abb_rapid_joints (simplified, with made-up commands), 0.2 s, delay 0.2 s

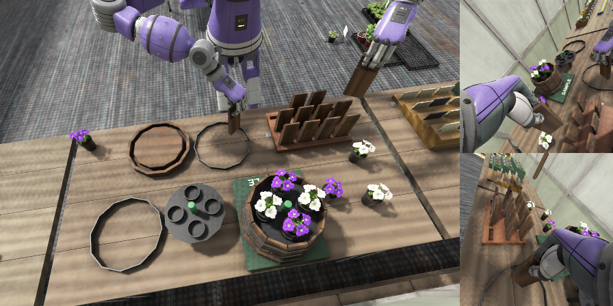R joints 115 56 -116 122 69 -38 28, 428 -114 199, 0 0 -100, 67 74 0, 7, tips 16 35 124, 21 57 126, 5 56 125, -13 54 122. L joints 143 56 -120 90 118 -57 -12, 526 246 405, 0 0 -100, -77 63 0, 7, tips 15 -34 124, 21 -56 126, 4 -55 124, -12 -53 122. Torso joints 507. Base. Camera 989 -238 838, -51 9 -86, 21 98 -3
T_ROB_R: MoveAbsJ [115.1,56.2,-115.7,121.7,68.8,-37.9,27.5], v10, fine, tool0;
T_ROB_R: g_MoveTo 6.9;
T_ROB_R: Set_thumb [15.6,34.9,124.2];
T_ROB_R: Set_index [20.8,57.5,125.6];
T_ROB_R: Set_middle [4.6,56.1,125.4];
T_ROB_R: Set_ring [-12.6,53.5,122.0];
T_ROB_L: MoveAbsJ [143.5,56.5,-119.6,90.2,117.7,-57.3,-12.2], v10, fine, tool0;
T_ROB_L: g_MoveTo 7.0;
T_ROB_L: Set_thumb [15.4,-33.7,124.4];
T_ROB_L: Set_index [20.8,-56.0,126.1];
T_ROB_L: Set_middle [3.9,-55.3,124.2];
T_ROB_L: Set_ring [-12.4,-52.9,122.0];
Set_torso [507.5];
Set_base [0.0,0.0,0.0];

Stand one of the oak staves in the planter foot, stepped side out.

T_ROB_R: MoveAbsJ [115.1,56.4,-115.9,121.3,69.4,-37.5,26.6], v30, fine, tool0;
T_ROB_R: g_MoveTo 0.0;
T_ROB_R: Set_thumb [13.8,52.0,117.8];
T_ROB_R: Set_index [20.4,46.2,121.5];
T_ROB_R: Set_middle [4.8,52.2,123.8];
T_ROB_R: Set_ring [-11.9,50.4,120.8];
T_ROB_L: MoveAbsJ [143.3,56.0,-119.5,89.9,117.8,-57.2,-12.3], v40, fine, tool0;
T_ROB_L: g_MoveTo 0.0;
T_ROB_L: Set_thumb [14.5,-51.9,117.9];
T_ROB_L: Set_index [20.1,-45.1,121.7];
T_ROB_L: Set_middle [4.1,-53.0,123.2];
T_ROB_L: Set_ring [-11.9,-49.6,120.8];
Set_base [2.6,-3.5,-0.5];
